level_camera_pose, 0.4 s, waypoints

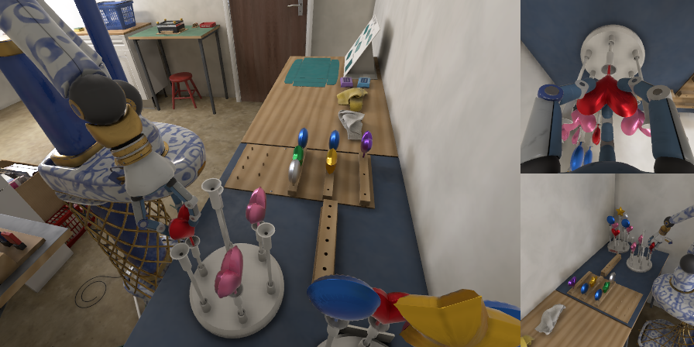R -185 389 333, 29 94 -17, 73 -10 68, 38, tips 0 -27 146, 22 12 146, -25 14 146. Base. Camera 600, -4 64 77, 100 7 0
R454597333529594483573490568038t500500500i500500500m500500500 B500500500

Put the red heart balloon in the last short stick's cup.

R454599333529594483573490568036t500501500i500500499m502499499
